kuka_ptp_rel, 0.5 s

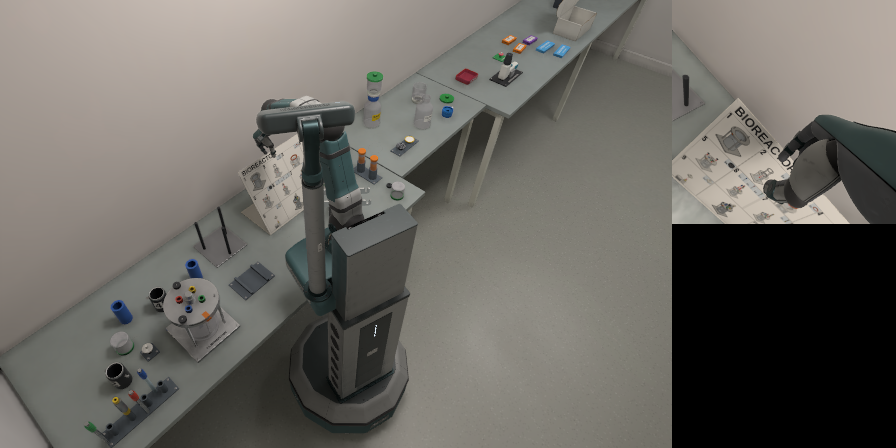R joints -6 11 109 37 -16, 544 59 320, -19 -19 -96, 92 32 -25, 18, tips 15 24 124, 16 70 125, 6 43 74. Torso joints 663. Base. Camera -773 521 1502, 56 -33 -76, -50 -87 0

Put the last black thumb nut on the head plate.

PTP_REL {A1 13.86, A2 -0.83, A3 2.84, A4 -4.47, A5 4.10}
GRIP(18.2)
